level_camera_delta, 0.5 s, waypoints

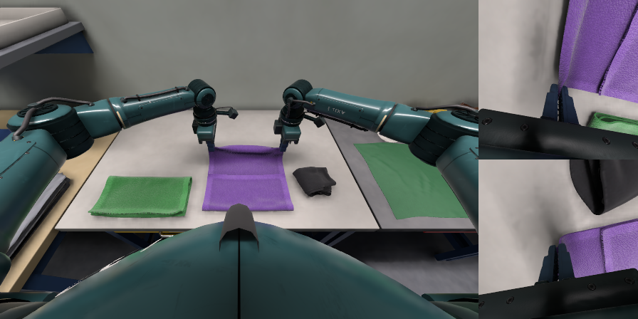R 159 447 434, 1 100 2, -1 2 -100, 4. L -100 447 434, 0 100 3, 0 3 -100, 4. Base. Head 0 50. Camera 1310, 0 77 64, 100 0 0

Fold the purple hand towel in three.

R500463460509500500496 L500463460508500500496
